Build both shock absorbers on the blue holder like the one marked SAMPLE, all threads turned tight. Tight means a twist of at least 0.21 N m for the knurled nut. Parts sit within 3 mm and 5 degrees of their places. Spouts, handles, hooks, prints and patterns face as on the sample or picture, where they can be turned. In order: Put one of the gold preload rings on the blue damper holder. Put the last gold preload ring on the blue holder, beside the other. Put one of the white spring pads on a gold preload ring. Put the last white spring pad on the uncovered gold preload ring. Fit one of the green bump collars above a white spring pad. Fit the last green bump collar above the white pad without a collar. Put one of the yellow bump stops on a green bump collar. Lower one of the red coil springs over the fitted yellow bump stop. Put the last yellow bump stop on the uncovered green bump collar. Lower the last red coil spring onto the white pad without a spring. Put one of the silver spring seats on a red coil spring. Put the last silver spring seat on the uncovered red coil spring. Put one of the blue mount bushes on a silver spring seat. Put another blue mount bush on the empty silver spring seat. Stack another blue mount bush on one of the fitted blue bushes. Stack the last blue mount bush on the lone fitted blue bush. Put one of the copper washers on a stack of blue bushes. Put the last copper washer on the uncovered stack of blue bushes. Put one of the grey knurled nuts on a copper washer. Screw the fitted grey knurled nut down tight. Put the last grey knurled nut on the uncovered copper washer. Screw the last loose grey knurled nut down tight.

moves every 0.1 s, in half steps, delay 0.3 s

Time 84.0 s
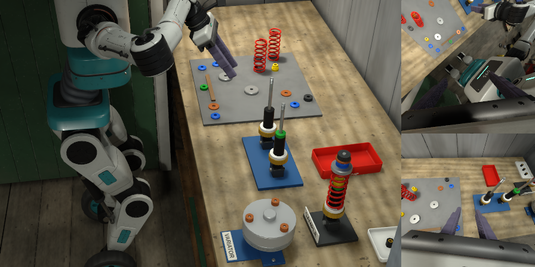C538 R523725617554584495490500400044e473668546 L470664697478591464463458417128e441637771

R468566583502486500500
R468570581500488500500
R470572581500488498500
R470570579502488498500
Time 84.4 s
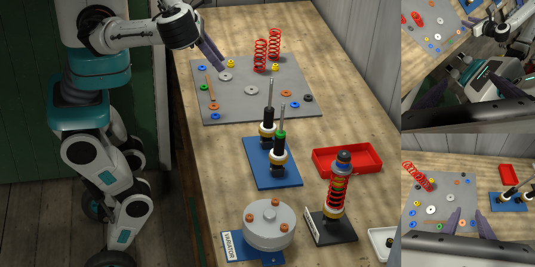C538 R516735637556583500500500400044e488662564 L470664697478591464463458417128e441637771

R472566573502488498500
R474562565500488500500
R481558548500492500500
R489550528502496500500
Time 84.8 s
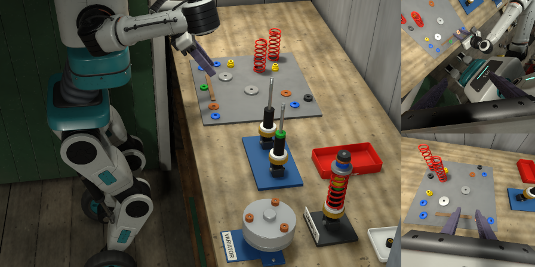C538 R509750655557582505509500400044e501667588 L470664697478591464463458417128e441637771

R496538510
R500524502
R500510500
hold
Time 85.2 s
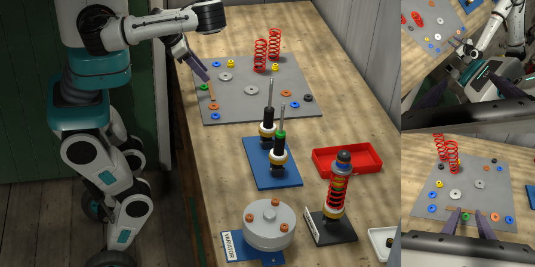C538 R505763666557582508515500401044e506676604 L470664697478591464463458417128e441637771

hold
hold
R500508500
R500518500
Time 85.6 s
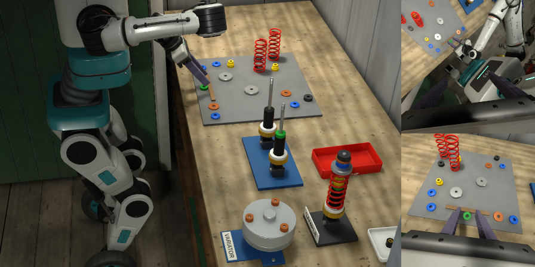C538 R505766666557582509515500401044e506679605 L470664697478591464463458417128e441637771

R500526500
R500526500
R498522500
R500514500
R500508500
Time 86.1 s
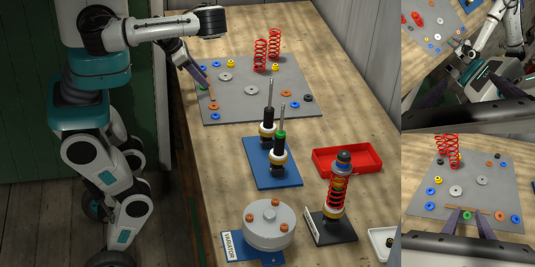C538 R505769666557582509515500401044e507681605 L470664697478591464463458417128e441637771

hold
hold
R500500500500500500460
R500500500500500500460
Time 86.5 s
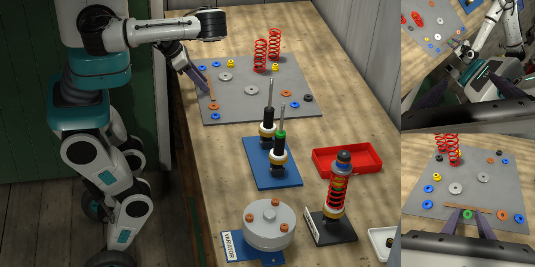C538 R504773666557582509515500401044e507683606 L470664697478591464463458417128e441637771

R500500500500500500460
hold
hold
R500500500500500500472
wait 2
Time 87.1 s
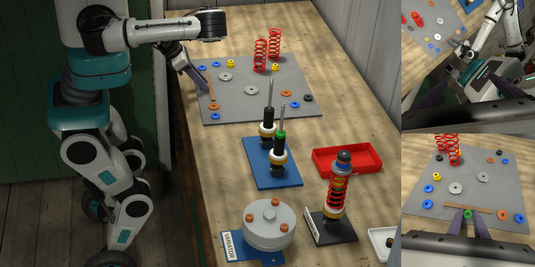C538 R504773666556582509515500401027e507683606 L470664697478591464463458417128e441637771

R500486500
R500468498
R504442492
R512422482498502500500
R523414463498504500500
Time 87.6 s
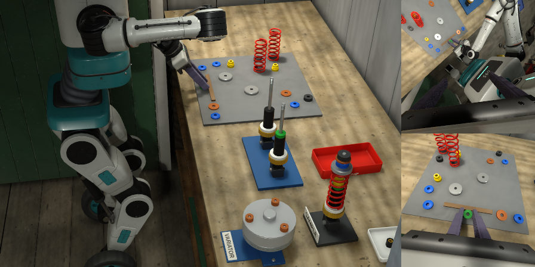C538 R504771666556582509515500401027e507683606 L470664697478591464463458417128e441637771

R531416445500508500500
R540422433500510500500e460446397
R544430425500510500500e451460395
R546432423500510498500e445472395
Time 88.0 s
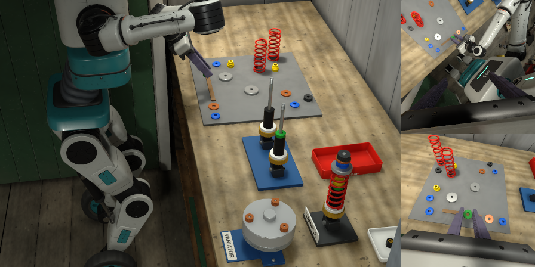C538 R508754660556582507513500401027e504672597 L470664697478591464463458417128e441637771

R546434421498512498500
R546434421498512500500
R546434423498512500500
R546434421498512500500
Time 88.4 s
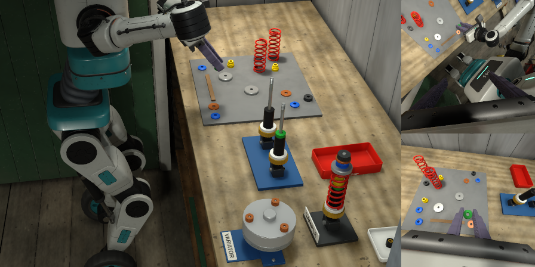C538 R517739644557582504506501400027e494663573 L470664697478591464463458417128e441637771

R546434421500510498500
R546434423500510498500
R546434421498512500500
R548436421498512500500e465504473
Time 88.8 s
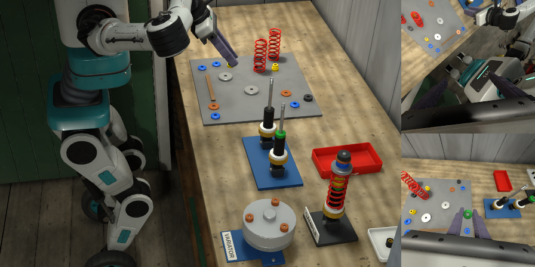C538 R527724627557582499498500400027e481663555 L470664697478591464463458417128e441637771

R548440419498510498500e467506475
R548450415498508498500e473514477
R550460415500508500500e478514481
R548474423500506500500
